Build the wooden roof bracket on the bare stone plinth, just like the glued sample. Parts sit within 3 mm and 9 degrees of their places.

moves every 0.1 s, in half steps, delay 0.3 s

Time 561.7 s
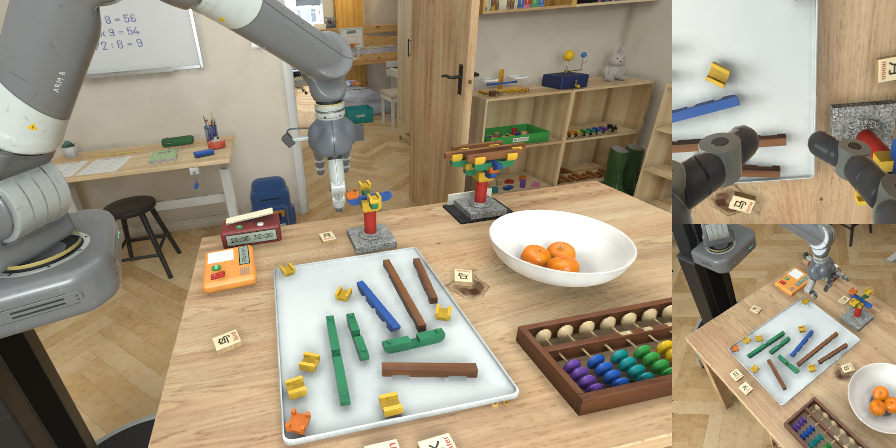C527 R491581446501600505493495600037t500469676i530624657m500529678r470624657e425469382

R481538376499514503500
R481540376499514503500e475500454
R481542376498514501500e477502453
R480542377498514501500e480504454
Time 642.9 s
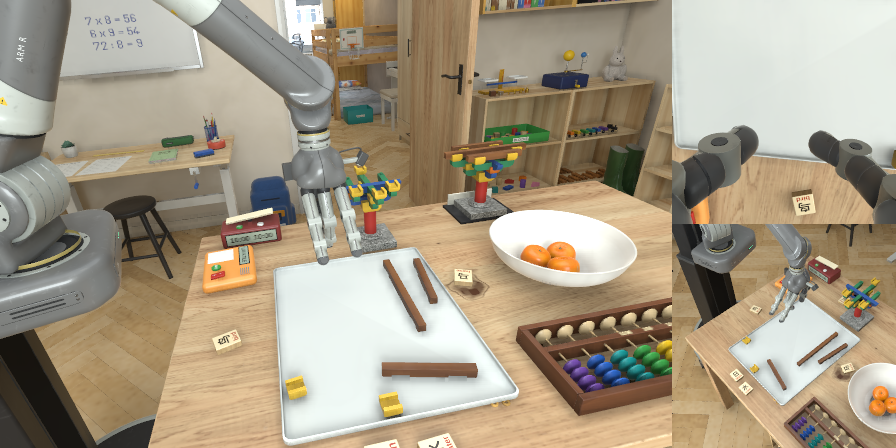C527 R484590421502600497526497404038t500468676i530624657m500529678r470622659e410460394

R473548383
R475548386500498500500e510510451
R475546393500498500500e514512450
R479544409e516514458
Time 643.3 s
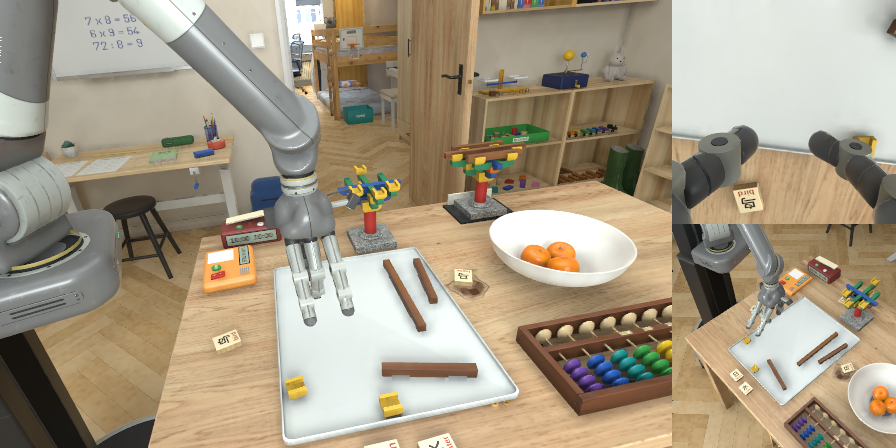C527 R478600394501600497529496404038t500468676i530624657m500529678r470622659e410460386

R483544430497498499500
R490538451
R494532472
R496520488
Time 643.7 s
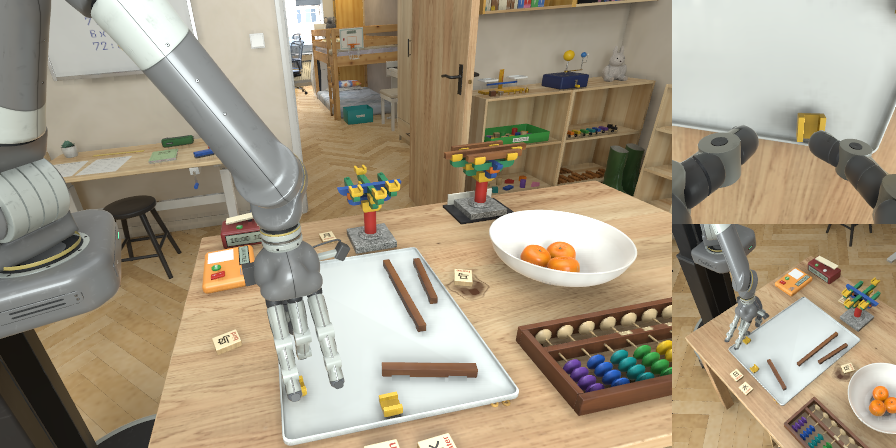C527 R473611371501600497531497405038t500468676i530624657m500529678r470622659e413463375

R498508496
hold
R500500500
hold
